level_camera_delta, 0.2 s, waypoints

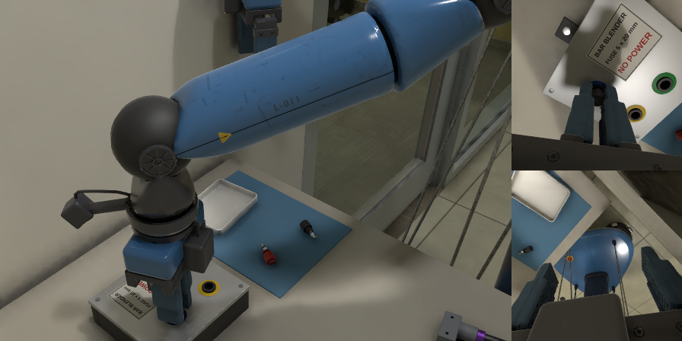R 2 375 778, 0 100 0, -23 0 97, 94. L -88 509 436, 0 100 1, 29 -1 96, 13. Camera 1369, 0 59 80, 100 -1 0

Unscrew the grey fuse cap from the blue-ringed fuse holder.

R500500500 L500500500499481500515
